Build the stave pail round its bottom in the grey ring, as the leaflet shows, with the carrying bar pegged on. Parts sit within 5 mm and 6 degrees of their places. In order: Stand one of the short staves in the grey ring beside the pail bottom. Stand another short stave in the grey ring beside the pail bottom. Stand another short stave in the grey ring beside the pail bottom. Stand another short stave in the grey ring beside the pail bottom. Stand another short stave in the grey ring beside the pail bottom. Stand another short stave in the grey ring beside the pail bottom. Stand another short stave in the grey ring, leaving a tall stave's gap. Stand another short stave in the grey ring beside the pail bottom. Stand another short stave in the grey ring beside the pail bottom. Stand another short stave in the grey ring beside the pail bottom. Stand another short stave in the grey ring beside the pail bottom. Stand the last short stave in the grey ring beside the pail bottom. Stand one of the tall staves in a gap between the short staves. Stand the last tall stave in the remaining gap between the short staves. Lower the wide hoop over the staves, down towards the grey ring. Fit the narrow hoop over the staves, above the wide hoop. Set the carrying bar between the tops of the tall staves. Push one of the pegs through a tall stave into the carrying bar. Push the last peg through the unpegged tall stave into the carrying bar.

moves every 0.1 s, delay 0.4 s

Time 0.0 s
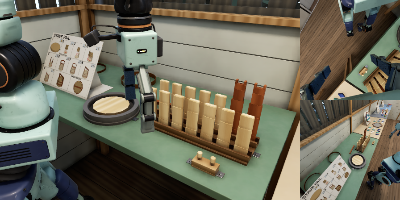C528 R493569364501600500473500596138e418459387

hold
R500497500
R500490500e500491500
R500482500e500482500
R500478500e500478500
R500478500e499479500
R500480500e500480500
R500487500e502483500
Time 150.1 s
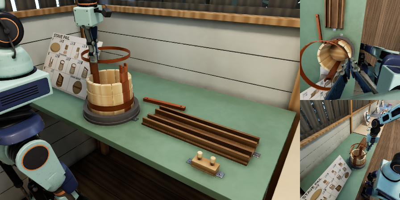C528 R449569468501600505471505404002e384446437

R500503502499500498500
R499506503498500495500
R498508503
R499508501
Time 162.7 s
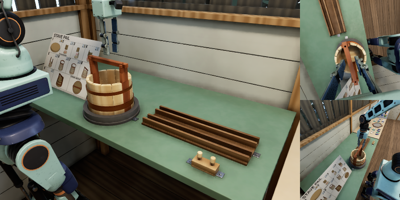C528 R464564484501600501440501420038e396447452

R539522458
R539525458
R538527458
R538527459
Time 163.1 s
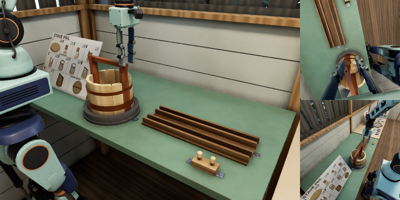C528 R481570464499600501440500420038e407450457

R538528460500500499500
R537528460e542525478
R537528460e538525464
R538527460e535527459
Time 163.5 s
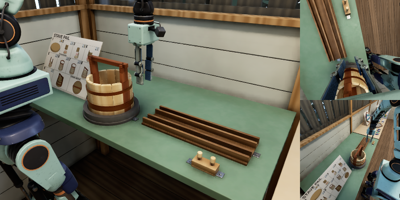C528 R497581445499600500440500420038e426458460

R538527461e532530460
R538527461e530534461
R539528460
R539528460500501499500
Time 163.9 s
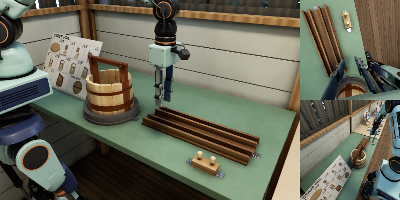C528 R513593427499600500440499420038e445470451

R534527466
R526526474
R516518485500500498500
R507508495
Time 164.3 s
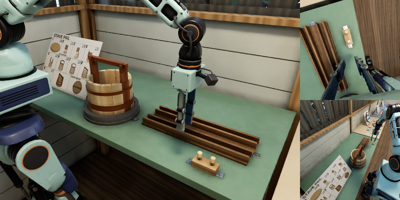C528 R529605409499600500440499420038e459486434

hold
hold
hold
hold
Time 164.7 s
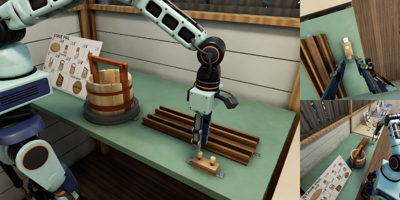C528 R539614399499600501440500420038e467503426

R501509500
R501518499
R501521499
R500517500
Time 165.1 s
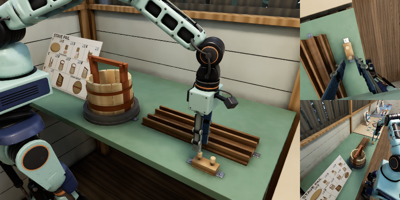C528 R539614399500600500440500420038e466503425

R500510500
hold
hold
hold
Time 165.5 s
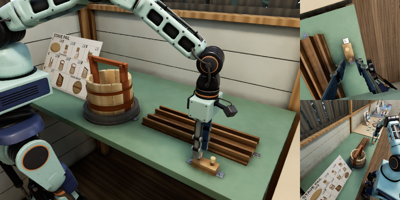C528 R539621399500600500440500420038e468507425

R500500500500500500462
hold
hold
hold
hold
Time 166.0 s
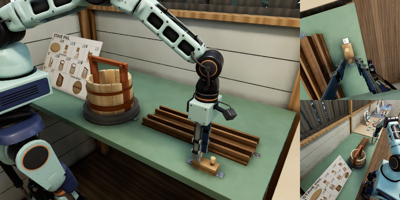C528 R539623399500600500440500420038e468508425

hold
R500492500
R500479501
R496466504
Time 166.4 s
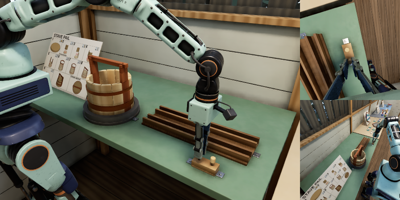C528 R539623399500600500440500420014e468508425

R489459509
R481458516
R473461523e477455520
R467465528
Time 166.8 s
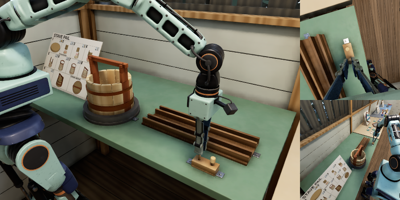C528 R539619399500600500439500420014e467505425

R465465530500499501500
R464465530
R465466529
R469470527
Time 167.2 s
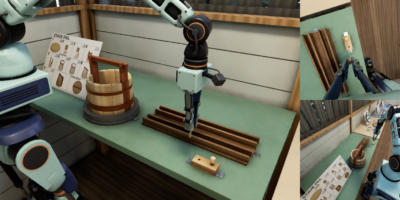C528 R530600407501600500439501420014e459487430

R474476521
R483485514
R493494506501500501500
hold
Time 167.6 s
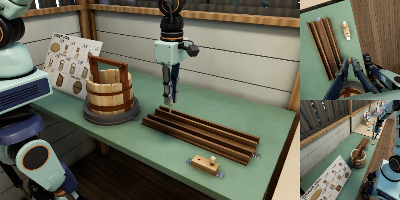C528 R515585420502600500440501420014e444469439

hold
hold
Re500500504
Re501501509
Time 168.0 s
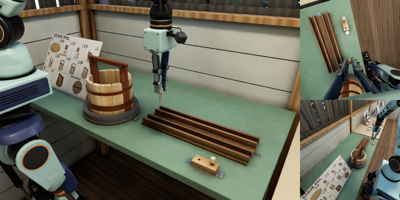C528 R509579425501600500440501420014e436462442

hold
R497499503e498499509
R487495513e487491509
R474491526
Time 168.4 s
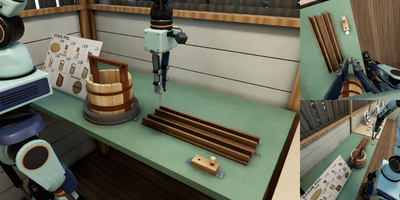C528 R509579425501600501440501420014e436463442

R463487536
R458486541500500500500
R456485544
R455485544501500500500
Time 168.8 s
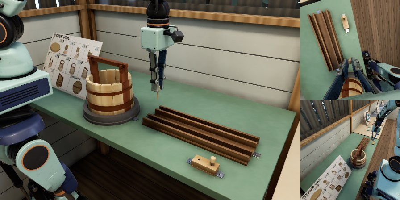C528 R506579428501600501440501420014e434461446

R455485544
R455486544
R456486544501500501500
R456485544
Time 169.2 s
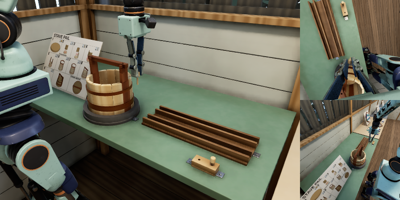C528 R487572448502600501440502420014e417452449

R455485545
R455485545501500501500
R456486544
R456487544502500501500
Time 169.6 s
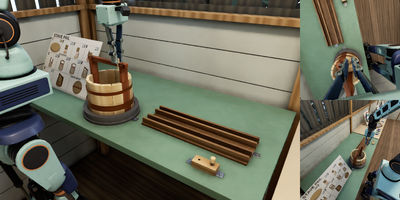C528 R468566467503600501440503420014e398447447

R457489544
R461494540501500500500
R473506528
R485515515
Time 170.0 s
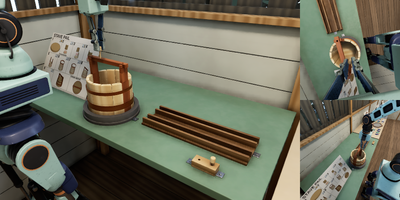C528 R448560487503600502440503420014e385446442

R495512506
hold
R500500500
hold
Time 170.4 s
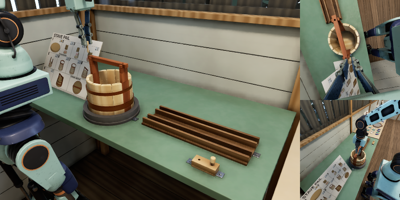C528 R434560501504600502440504420014e382446441

R501500501
R506501506501500500500
R511503511
R510503510
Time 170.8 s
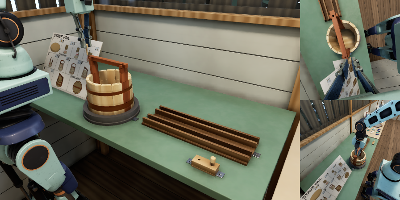C528 R434562502503600503440504420014e384446443

R507503506
R502503503
R500504501
R500506500
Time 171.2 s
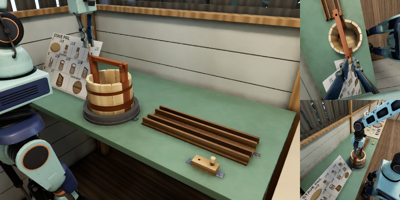C528 R437563505503600504440505420014e386446445

R500506500
R500504500
hold
hold
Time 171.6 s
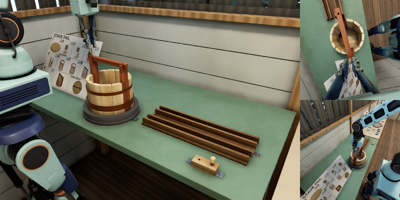C528 R438564506503600504440505420014e388446447

R500500500
R501503499
R501507499
R501509499
R500509500
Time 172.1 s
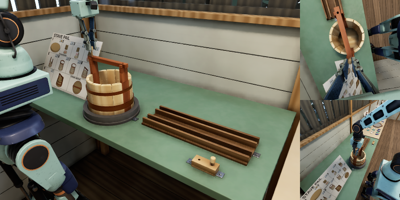C528 R438566506503600504440505420014e389446448

hold
hold
R500500500
hold
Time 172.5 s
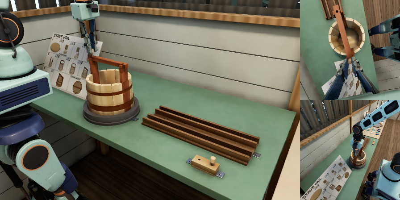C528 R438569506503600504440505420014e390447449

R500501500
R500505500
R500508500
R500508500
R500506500
hold
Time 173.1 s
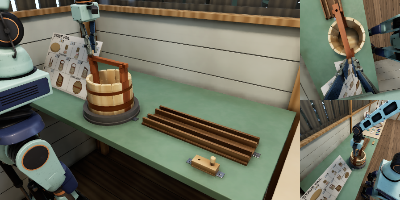C528 R438570506503600504440505420014e391447450

hold
hold
R500503500500499500523
hold
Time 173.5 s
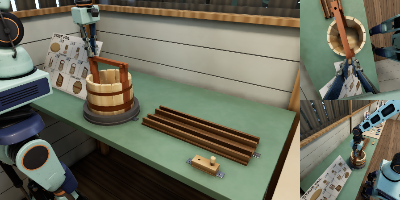C528 R438572506503600504440505420014e392447451

hold
hold
hold
hold
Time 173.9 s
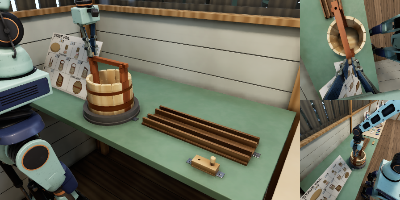C528 R438572506503600504441505420017e392447451

R500492499500501500500
R501477499
R506469494500505501500
R515473484500513501500
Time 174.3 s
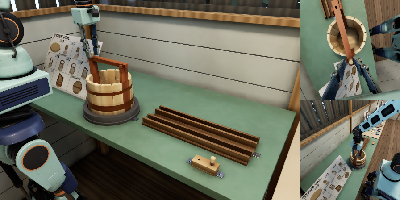C528 R438573506503600504441505419036e393447451

R527485474500522501500
R537499464500529501500
R543509458500534502500
R544512456500536502500
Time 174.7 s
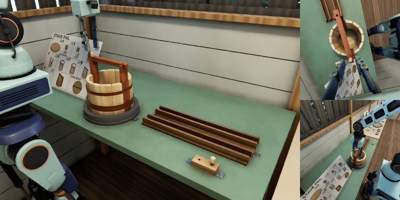C528 R440563504503600504436505423037e389446447

R544514455500536501500
R543515456499535500500
R544516457499535500500
R543518458499535501500
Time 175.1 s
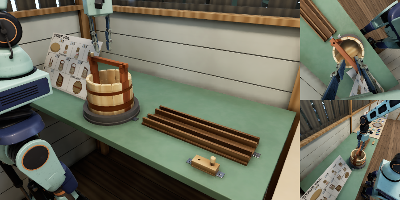C528 R456563487502600504409503459037e390446446

R542520458499535501500
R543521457499535500500e540514511
R542522458499534499500e541517510
R542522458499534500500e543521507
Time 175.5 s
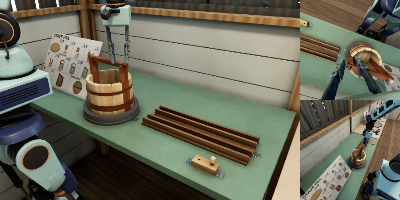C528 R474570468501600503401501511037e402448450

R542523458499534500500
R542523459499534500500
R542523458499534499500
R542523458499534499500
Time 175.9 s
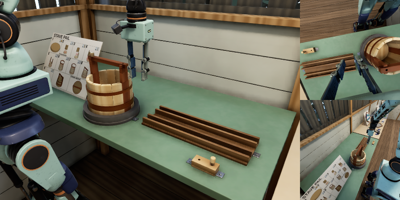C528 R492579449500600502420499560037e421454454

R542524458499534499500
R542524459499534499500
R543524459499535499500
R543523459500535499500
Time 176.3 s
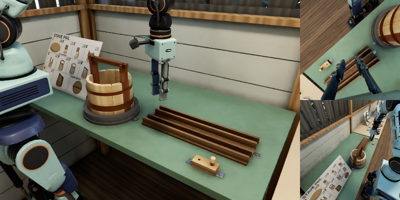C528 R510589430500600501459499591037e440467453

R542523460500534499500
R542524460499533499500
R537528465499530499500
R528535473499523499500
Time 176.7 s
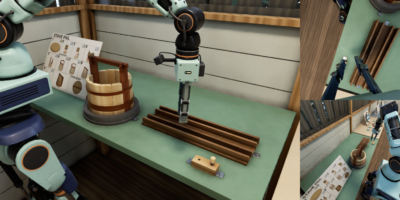C528 R528599412499600501511499599037e458485448

R518537484500514498500
R509535494500506498500
R504525499
R502512501
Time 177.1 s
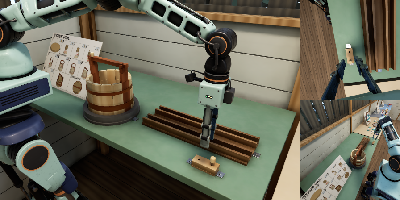C528 R543608396499600500551501586037e470510435

hold
hold
hold
hold
